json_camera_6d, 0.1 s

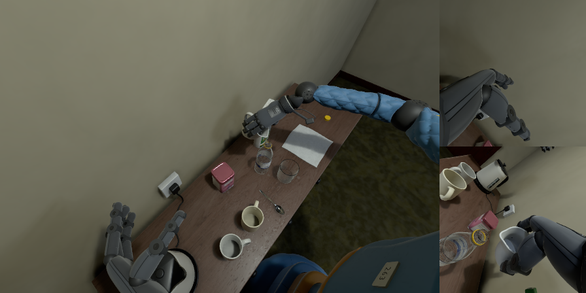R 142 -65 819, -34 32 89, -83 35 -44, 61, tips 17 8 124, 27 84 125, 6 87 125, -15 79 121. L -123 118 363, 18 -81 55, 95 0 -31, 96, tips 17 13 122, 29 -106 124, 6 -107 125, -18 -107 121. Camera 888, -3 -55 -83
{"right": {"position": [0.142, -0.065, 0.819], "rotation": [0.447, 0.882, -0.148, -0.829, 0.347, -0.438], "gripper": 0.061, "thumb": [0.017, 0.008, 0.124], "index": [0.027, 0.084, 0.125], "middle": [0.006, 0.087, 0.125], "ring": [-0.015, 0.079, 0.121]}, "left": {"position": [-0.123, 0.118, 0.363], "rotation": [-0.250, -0.580, -0.775, 0.952, -0.002, -0.305], "gripper": 0.096, "thumb": [0.017, 0.013, 0.122], "index": [0.029, -0.106, 0.124], "middle": [0.006, -0.107, 0.125], "ring": [-0.018, -0.107, 0.121]}}

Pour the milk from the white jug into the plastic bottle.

{"right": {"position": [0.142, -0.065, 0.818], "rotation": [0.440, 0.891, -0.115, -0.825, 0.351, -0.443], "gripper": 0.046, "thumb": [0.020, 0.041, 0.118], "index": [0.025, 0.063, 0.122], "middle": [0.006, 0.075, 0.123], "ring": [-0.016, 0.079, 0.121]}, "left": {"position": [-0.123, 0.118, 0.363], "rotation": [-0.249, -0.579, -0.776, 0.952, -0.001, -0.305], "gripper": 0.096, "thumb": [0.017, 0.013, 0.122], "index": [0.029, -0.106, 0.124], "middle": [0.006, -0.107, 0.125], "ring": [-0.018, -0.107, 0.121]}}
